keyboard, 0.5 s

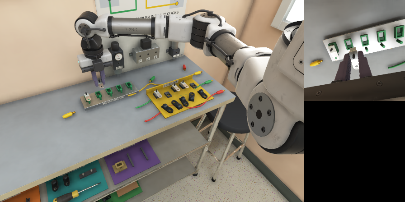R -190 469 587, 0 100 -1, 88 0 47, 17. Base. Camera 561, 2 69 72, 100 -3 0

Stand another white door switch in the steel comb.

> a10 f7 s1 q1 x17
